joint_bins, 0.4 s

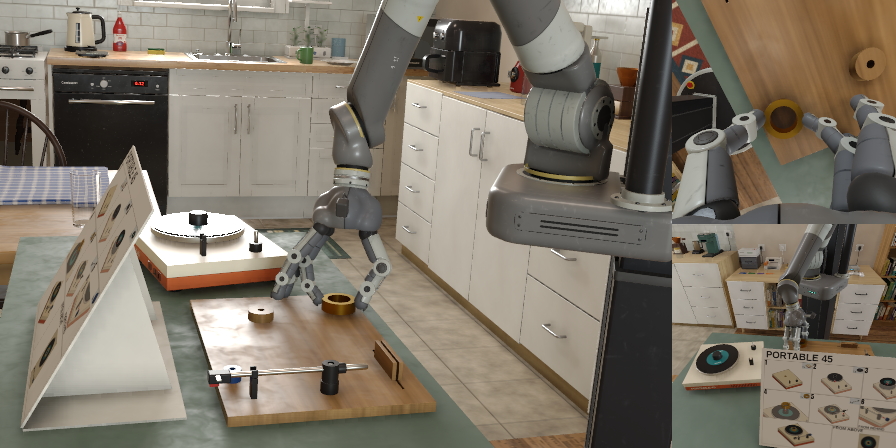R joints -60 36 -47 139 67 49 -72, 385 174 41, -3 28 -96, 100 9 0, 49, tips 0 -38 176, 30 95 176, 0 34 178, -30 98 175. Torso joints 758. Camera 40 1506 517, 25 -93 -25, -96 -27 6

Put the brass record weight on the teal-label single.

103 101 85 121 80 135 201 57 128 128 128 128 128 128 128 128 128 128 127 128 129
